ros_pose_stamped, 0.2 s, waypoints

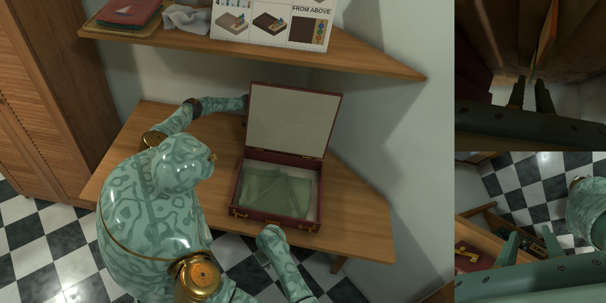R 377 -154 71, 18 2 -98, -97 -15 -18, 41. L 673 433 75, 57 -40 -71, 57 82 -1, 18. Base. Camera 45 -525 1184, 24 62 -75, 93 -36 1
right_pose: {position: {x: 0.3773, y: -0.1538, z: 0.0714}, orientation: {x: -0.755, y: 0.649, z: -0.064, w: 0.067}}
right_gripper: {position: 0.0406}
left_pose: {position: {x: 0.6735, y: 0.4333, z: 0.0748}, orientation: {x: 0.274, y: 0.885, z: -0.114, w: 0.360}}
left_gripper: {position: 0.0181}
base: {forward: 0.0000, left: 0.0000, turn_left: 0.000}

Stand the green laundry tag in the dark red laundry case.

right_pose: {position: {x: 0.3773, y: -0.1540, z: 0.0711}, orientation: {x: -0.755, y: 0.649, z: -0.064, w: 0.067}}
left_pose: {position: {x: 0.6830, y: 0.4266, z: 0.0661}, orientation: {x: 0.274, y: 0.885, z: -0.112, w: 0.359}}
base: {forward: 0.0001, left: 0.0000, turn_left: 0.000}
